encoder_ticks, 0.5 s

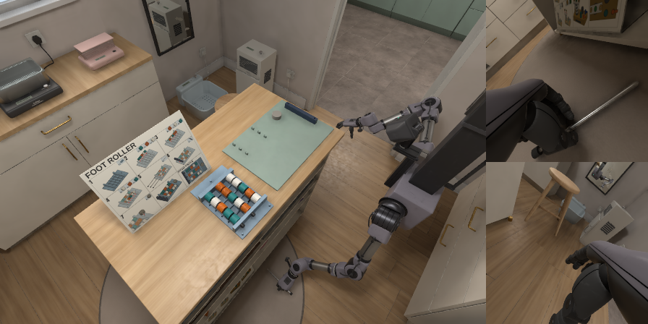R joints -30 114 127 40 -34 81, 487 -386 454, 0 0 -100, 100 0 0, 96, tips 15 -12 123, 26 105 124, 5 106 125, -16 106 122, -40 102 103. L joints -13 27 62 -15 -49 99, 258 604 25, -1 0 -100, -12 -99 0, 19, tips 14 -30 124, 22 -64 126, 5 -64 125, -11 -40 66, -27 -37 59. Torso joints 34. Base. Camera 228 1024 1837, 38 -44 -81, -76 -65 0
1704,3344,3489,2501,1667,2968,96,15,-12,123,26,105,124,5,106,125,-16,106,122,-40,102,103,1899,2351,2756,1882,1490,3177,19,14,-30,124,22,-64,126,5,-64,125,-11,-40,66,-27,-37,59,34,0,0,2048

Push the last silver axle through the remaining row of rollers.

1704,3344,3488,2502,1667,2967,96,15,-12,123,26,105,124,5,106,125,-16,106,122,-40,102,103,1901,2349,2750,1878,1494,3178,19,15,-31,124,22,-64,125,5,-64,125,-11,-40,66,-27,-37,59,34,0,0,2048
